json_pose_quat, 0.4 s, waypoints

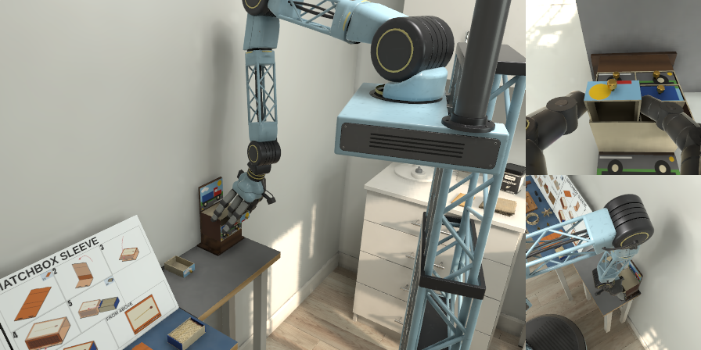R 559 -210 917, 35 -15 -93, 38 93 -1, 51, tips 0 -38 176, 30 105 172, 0 37 178, -30 101 173. Camera 35 1046 1653, 31 -86 -40, -94 -34 1
{"arm": {"position": [0.559, -0.210, 0.917], "rotation": [0.188, 0.187, 0.963, -0.041], "gripper": 0.051, "thumb": [0.000, -0.038, 0.176], "index": [0.030, 0.105, 0.172], "middle": [0.000, 0.037, 0.178], "ring": [-0.030, 0.101, 0.173]}}

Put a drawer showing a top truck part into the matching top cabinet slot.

{"arm": {"rotation": [0.182, 0.189, 0.964, -0.040], "gripper": 0.057, "thumb": [0.000, -0.042, 0.176], "index": [0.030, 0.106, 0.172], "middle": [0.000, 0.040, 0.178]}}
